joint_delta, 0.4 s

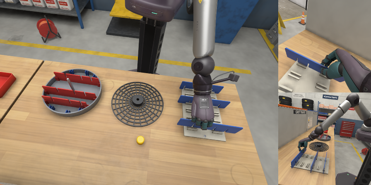R joints -53 67 -12 73 -19 -1 58, 539 502 79, -3 26 -96, 94 33 6, 0, tips 15 39 124, 23 54 125, 6 53 125, -10 40 62, -21 40 56. Torso joints 826. Base. Camera 893 352 630, -54 -22 -82, -45 89 5

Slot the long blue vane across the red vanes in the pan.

R494374473593518546509500t501512496i499494498m500494497r500500497l500501497 B500500500
